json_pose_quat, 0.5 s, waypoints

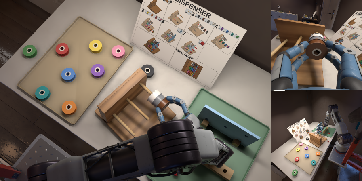R 748 -136 122, 20 97 -14, 97 -17 17, 41, tips 19 -28 146, 18 29 146, -18 28 146, -18 -29 146. Base. Camera 414 -245 1124, 30 22 -93, 57 -82 -1
{"arm": {"position": [0.748, -0.136, 0.122], "rotation": [0.367, -0.542, -0.528, -0.542], "gripper": 0.041, "thumb": [0.019, -0.028, 0.146], "index": [0.018, 0.029, 0.146], "middle": [-0.018, 0.028, 0.146], "ring": [-0.018, -0.029, 0.146]}, "base": [0.000, 0.000, 0.000]}

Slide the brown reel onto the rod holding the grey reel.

{"arm": {"position": [0.753, -0.114, 0.122], "gripper": 0.026, "thumb": [0.018, -0.015, 0.142], "index": [0.018, 0.010, 0.140], "middle": [-0.018, 0.009, 0.140], "ring": [-0.018, -0.010, 0.140]}}
